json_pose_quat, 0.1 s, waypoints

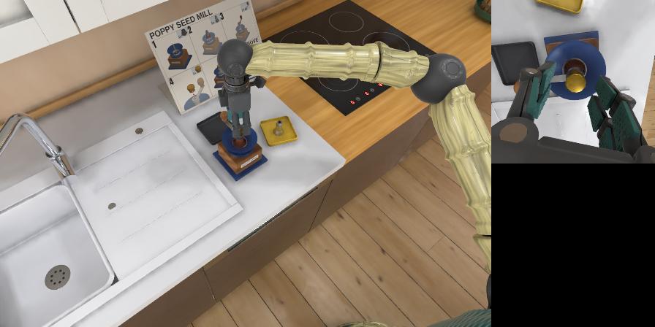R 866 -205 181, -1 -1 -100, -80 60 1, 56. Camera 469 263 908, 34 -43 -84, -78 -62 0
{"arm": {"position": [0.866, -0.205, 0.181], "rotation": [0.008, 0.445, -0.896, 0.000], "gripper": 0.056}}

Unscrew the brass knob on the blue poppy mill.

{"arm": {"position": [0.866, -0.204, 0.171], "rotation": [0.006, 0.423, -0.906, -0.002], "gripper": 0.042}}
